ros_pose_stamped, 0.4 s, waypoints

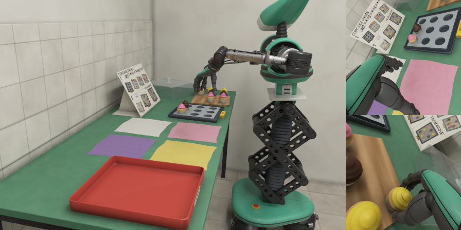R 532 -422 53, 0 -1 -100, 73 69 0, 49, tips 15 13 124, 24 78 125, 6 75 125, -10 41 62, -22 40 56. L 396 370 233, -1 1 -100, -70 72 1, 96, tips 15 12 123, 21 -106 124, 4 -106 125, -13 -107 122, -28 -104 102. Base. Camera 241 1885 585, 20 -93 -30, -98 -22 2
right_pose: {position: {x: 0.5317, y: -0.4217, z: 0.0529}, orientation: {x: 0.396, y: 0.918, z: -0.002, w: 0.003}}
right_gripper: {position: 0.0486}
right_thumb: {thumb_x: 0.0147, thumb_y: 0.0132, thumb_z: 0.1244}
right_index: {index_x: 0.0238, index_y: 0.0781, index_z: 0.1252}
right_middle: {middle_x: 0.0061, middle_y: 0.0755, middle_z: 0.1249}
right_ring: {ring_x: -0.0100, ring_y: 0.0412, ring_z: 0.0616}
right_little: {little_x: -0.0216, little_y: 0.0403, little_z: 0.0561}
left_pose: {position: {x: 0.3960, y: 0.3702, z: 0.2334}, orientation: {x: 0.376, y: -0.927, z: -0.004, w: 0.001}}
left_gripper: {position: 0.0960}
left_thumb: {thumb_x: 0.0151, thumb_y: 0.0120, thumb_z: 0.1231}
left_index: {index_x: 0.0211, index_y: -0.1057, index_z: 0.1242}
left_middle: {middle_x: 0.0040, middle_y: -0.1063, middle_z: 0.1253}
left_ring: {ring_x: -0.0125, ring_y: -0.1068, ring_z: 0.1216}
left_little: {little_x: -0.0281, little_y: -0.1044, little_z: 0.1022}
base: {forward: 0.0000, left: 0.0000, turn_left: 0.000}

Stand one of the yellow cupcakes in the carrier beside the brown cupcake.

right_pose: {position: {x: 0.5323, y: -0.4141, z: 0.1195}, orientation: {x: 0.396, y: 0.918, z: -0.002, w: 0.004}}
right_gripper: {position: 0.0335}
right_thumb: {thumb_x: 0.0148, thumb_y: 0.0165, thumb_z: 0.1243}
right_index: {index_x: 0.0236, index_y: 0.0767, index_z: 0.1251}
right_middle: {middle_x: 0.0062, middle_y: 0.0741, middle_z: 0.1245}
right_ring: {ring_x: -0.0102, ring_y: 0.0413, ring_z: 0.0614}
right_little: {little_x: -0.0213, little_y: 0.0403, little_z: 0.0561}
left_pose: {position: {x: 0.3960, y: 0.3703, z: 0.2335}, orientation: {x: 0.376, y: -0.927, z: -0.004, w: 0.001}}
base: {forward: 0.0000, left: 0.0001, turn_left: 0.000}
